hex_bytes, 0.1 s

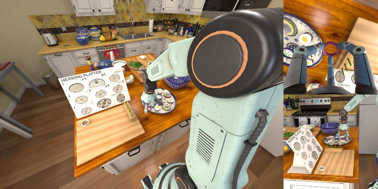R 43 508 398, 0 100 -1, -98 0 -20, 43, tips 0 -29 147, 25 14 147, -26 15 146. Base. Camera 616, 0 70 72, 100 0 0

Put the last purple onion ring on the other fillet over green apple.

7B66F0810800800800CD7800800800800800800800800800800800800
